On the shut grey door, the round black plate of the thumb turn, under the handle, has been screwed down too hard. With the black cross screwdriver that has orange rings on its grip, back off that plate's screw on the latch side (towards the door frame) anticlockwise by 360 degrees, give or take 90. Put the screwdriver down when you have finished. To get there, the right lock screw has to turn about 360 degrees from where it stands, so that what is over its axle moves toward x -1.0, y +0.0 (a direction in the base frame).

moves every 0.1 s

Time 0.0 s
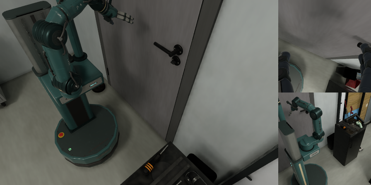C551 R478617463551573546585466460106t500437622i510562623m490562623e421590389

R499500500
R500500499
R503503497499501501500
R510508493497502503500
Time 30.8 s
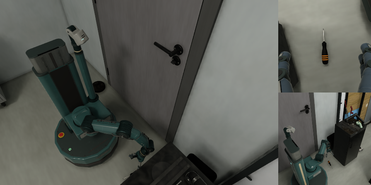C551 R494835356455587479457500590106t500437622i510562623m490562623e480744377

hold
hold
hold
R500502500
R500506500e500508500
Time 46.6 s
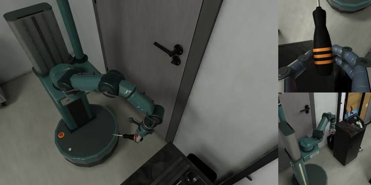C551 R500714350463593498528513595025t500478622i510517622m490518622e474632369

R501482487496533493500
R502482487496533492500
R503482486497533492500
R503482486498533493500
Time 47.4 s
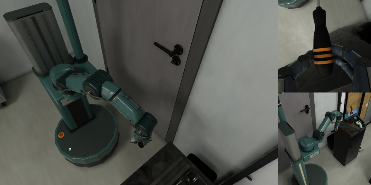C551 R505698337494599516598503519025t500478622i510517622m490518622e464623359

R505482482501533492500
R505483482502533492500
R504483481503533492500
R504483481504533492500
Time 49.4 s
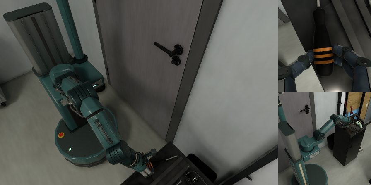C551 R514698308550586506530489405025t500478622i510517622m490518622e452625346

hold
R499499501t500512497i500490497m500490497
Rt500499500i500499500m500499500
Rt500499500i500502500m500501500
Rt500498500i500503500m500503500
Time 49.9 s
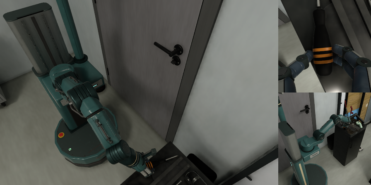C551 R514698308550586506530489405029t500476622i510518623m490519623e452625346

Rt500498500i500504500m500504500
Rt500493500i500510500m500509500
Rt500490499i500512500m500512500
Rt500493499i500511500
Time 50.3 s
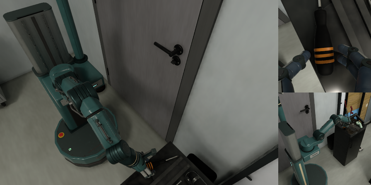C551 R514698308550586506530489405046t500468622i510528623m490528623e452625346

Rt500496500
hold
R499498500501500498500
R498496500503500494500
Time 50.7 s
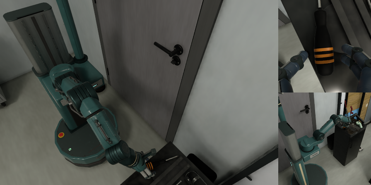C551 R514697308552585507530490405052t500466622i510533623m490532623e452625345

R497495500505499490500
R497496500507498486500
R497497499508497484500
R497497499508497483500
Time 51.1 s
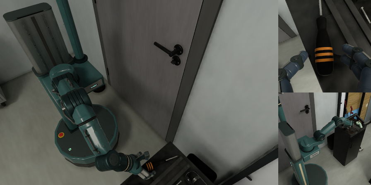C551 R513696308566574516531494405052t500466622i510533623m490532623e447627341

R497496499508497483500
R497497500508497483500
R497497500508498483500
R497497500508498483500
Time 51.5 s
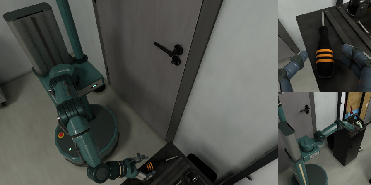C551 R513694308582550528534498406052t500466622i510533623m490532623e442634335

R496497499507498485500
R496497500506498488500
R497497501504499492500
hold
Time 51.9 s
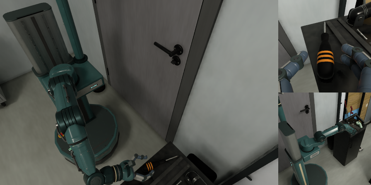C551 R512693308588534533536500407052t500466622i510533623m490532623e440641332

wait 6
R500499501
hold
hold
hold
R499504501t500502499i500498500m500499500
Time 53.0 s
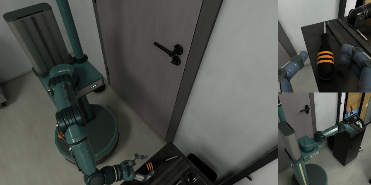C551 R512693308588534533536500407052t500466622i510533623m490532623e440641332

R499508501t500510499i500493500m500493500
R500510501t500503500i500498500m500498500
R500510501t500510498i500492499m500492499
R500508501t500498500i500500501m500500501
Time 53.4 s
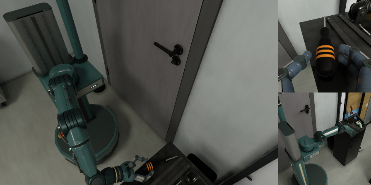C551 R513698308588534533536500407039t500474621i510527623m490527622e441644331

R500505501i500501501m500501501
hold
R499500501t500498501i500501500
Rt500504501i500495500m500495500
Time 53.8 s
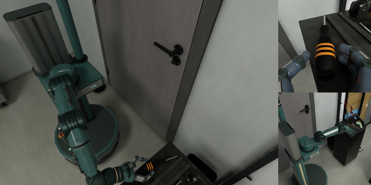C551 R513699308588534533536500407044t500470622i510529624m490529623e441646331

hold
Rt500505500i500494500m500494500
Rt500505500i500494500m500494500
Rt500506500i500494500m500494500
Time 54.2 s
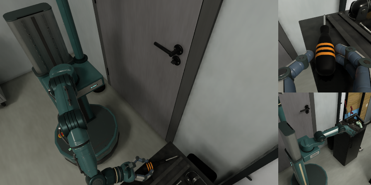C551 R513699308588534533536500407032t500476622i510522624m490522624e441646331

Rt500505500i500494500m500494500
Rt500505500i500494500m500494500
Rt500505498i500496498m500496498
Rt500515495i500489496m500489496
Rt500524490i500483493m500482493
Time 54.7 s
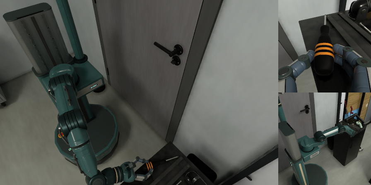C551 R513699308588534533536500407026t500479622i510519623m490519623e441646331

R499496501t500525488i500481492m500480492
R499482502500501500500t500525488
R499466504499501501500t500524489i500481493m500479492
R498454507498501502500
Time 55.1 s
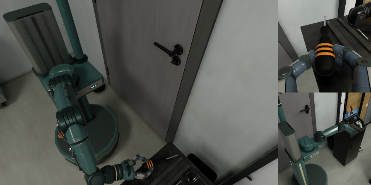C551 R513691309588535532535500406024t500481622i510518623m490519623e440638332

R497450511498502504500
R495451518497503507500e489448525
R493456524495505510500
R488468525493507513500
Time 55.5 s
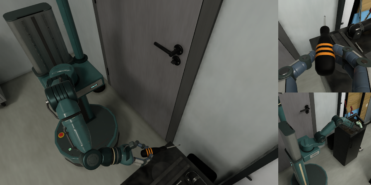C551 R511673314586544527531498405024t500481622i510518623m490519623e436615343

R486481524493507514500
R484491519492507514500
R481498514491508514500
R479502509491509513500
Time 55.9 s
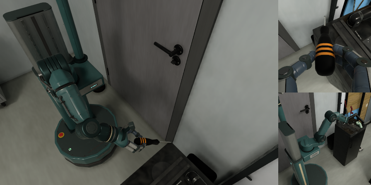C551 R503667323576565508519490402024t500481622i510518623m490519623e430601359

R480503504491509512500
R481503499490509511500
R482502496489508510500
R485501494489507508500
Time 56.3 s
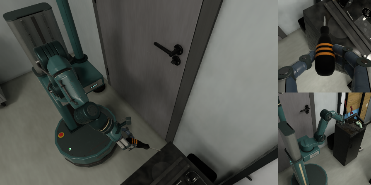C551 R495669323564576487508477403024t500481622i510518623m490519623e427597368

R488500493491506505500
R492499496495504503500
hold
hold
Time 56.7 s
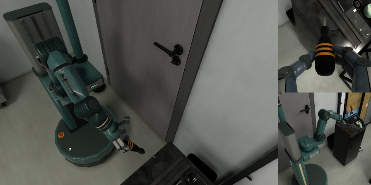C551 R492669321559577477503469405024t500481622i510518623m490519623e426595372

hold
hold
R502500506496499501500
R506499512492499502500
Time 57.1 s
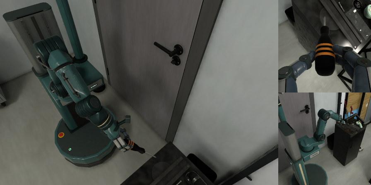C551 R493669322559577474505465406024t500481622i510518623m490519623e426595373

R510497515487500502500
R512494514484500501500
R512491512485500498500
R511488510488499495500
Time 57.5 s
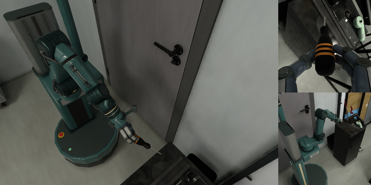C551 R498666328559569458504446416024t500481622i510518623m490519623e426594379

R510488508492498493500
R511486509495497492500
R514483511494496490500
R518480511493495488500
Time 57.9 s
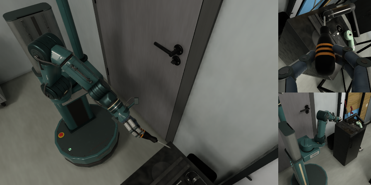C551 R504660332570556455500437422024t500481622i510518623m490519623e421595375

R519480512495493487500
R520480514497491486500
R521480519499490486500
R521480524500489486500
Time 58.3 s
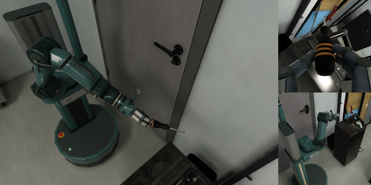C551 R514651339584539463497435424024t500481622i510518623m490519623e419598374

R518483527502488487500
R515488527504488489500
R512491529506487491500
R511493533507485492500
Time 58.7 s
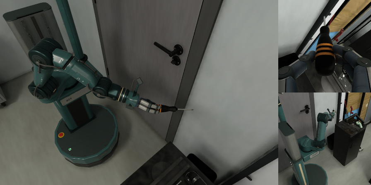C551 R520646352595527482502441419024t500481622i510518623m490519623e419600374

R508495535508485493500
R506496537509485495500
R504498537510484496500
R502500537511484497500
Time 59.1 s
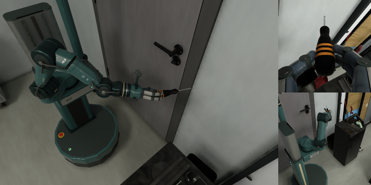C551 R523645368597521508517452414024t500481622i510518623m490519623e421600375

R500503535511485499500
R498505534510485501500
R496507532511485503500
R494508530511485504500
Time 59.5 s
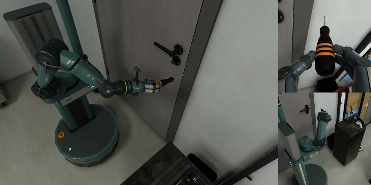C551 R522647383592520533538467413024t500481622i510518623m490519623e424601375

R493510528511486506500
R492512526510486508500
R490514522509487509500
R489515519509488511500
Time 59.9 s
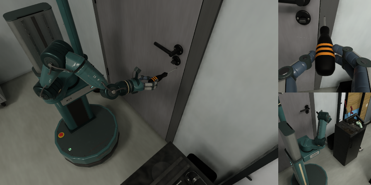C551 R518654394581525553558486420024t500481622i510518623m490519623e428602374

R490517517508489512500
R493517515507491512500
R502513516505494509500
R511508517502497506500
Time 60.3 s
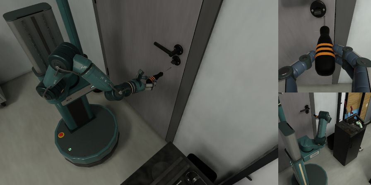C551 R517660402569532565568503426024t500481622i510518623m490519623e434604373

R513504515501498503500
R511500511
R505499506
R500498502
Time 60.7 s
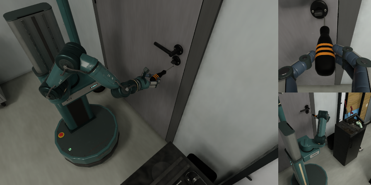C551 R521661406568533566568505427024t500481622i510518623m490519623e439605375

hold
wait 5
R498499499
hold
hold
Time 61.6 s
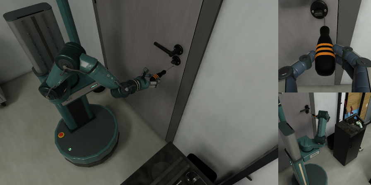C551 R521661405568533566568505427024t500481622i510518623m490519623e439605375

Rt500523490m500478491
R500499502
R503498503
R505498504
R506498505
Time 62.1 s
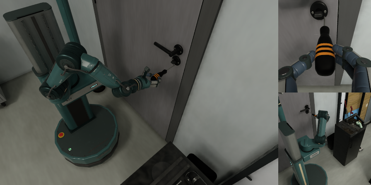C551 R522661406568533566568505427024t500481622i510518623m490519623e440605376

R507498506
R506499506
R505499505
R504499504
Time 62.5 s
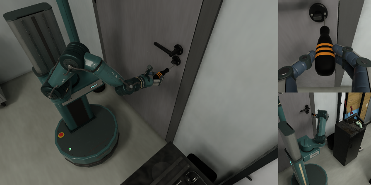C551 R525661409568533566568505427024t500481622i510518623m490519623e442606377

R503499503
R502499503
R501499503
R501499503
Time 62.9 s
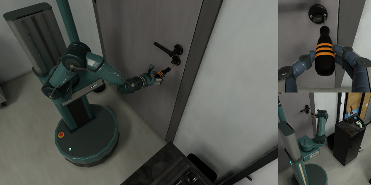C551 R527661410568533566568505427024t500481622i510518623m490519623e444606378

R502499503
R502499503
R502499503
R503499504
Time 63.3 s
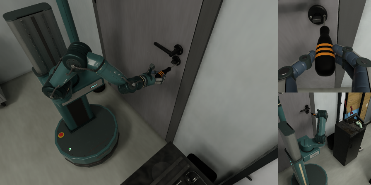C551 R528661411568533566568505427023t500481622i510518623m490519623e444606378

R503499505
R502499505500500499500
hold
hold
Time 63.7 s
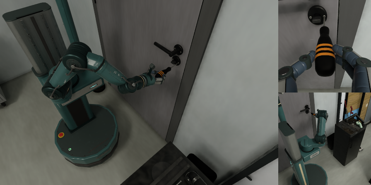C551 R528660411568533565568504427023t500481622i510518623m490519623e444606378

hold
R503500505
R504500506
R505500507
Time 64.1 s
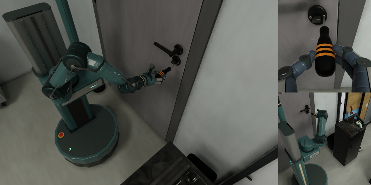C551 R528661411568533565568504427023t500481622i510518623m490519623e445606378

hold
R505499508499500499500
R505499508497500497500
R504500509495500495500t500523489m500480492
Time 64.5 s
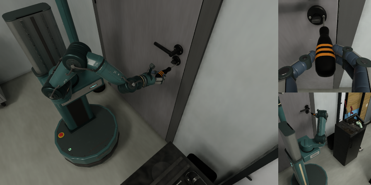C551 R528660411569533565568503427023t500481621i510518623m490519623e444606379

R505500508492499493500
R505499509489499491500
R504500510488500489500
R504500510487500488500
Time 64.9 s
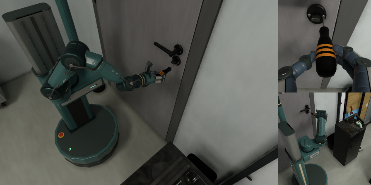C551 R528660411573532560567483427023t500482620i510519623m490520623e442606380

R505500510486499488500
R504499510485499488500
R504500510485499487500
R504500510485499487500
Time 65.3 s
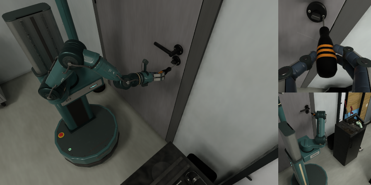C551 R528660411578531554562461432023t500483620i510519623m490520623e440606381

R504500509485499487500
R505500509485498487500
R505500508485498487500
R504501509485499486500
